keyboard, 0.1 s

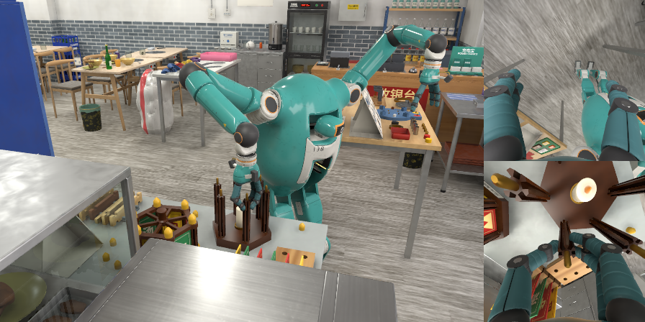R 15 592 1039, 0 100 3, 77 -2 64, 12, tips 0 -14 144, 12 15 146, -12 15 146. L 723 386 1476, 0 100 0, -82 0 -57, 126, tips 0 75 145, 12 -74 147, -12 -74 147. Base. Camera 756, 0 39 92, 100 0 0

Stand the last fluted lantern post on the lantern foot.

R> f1 x12
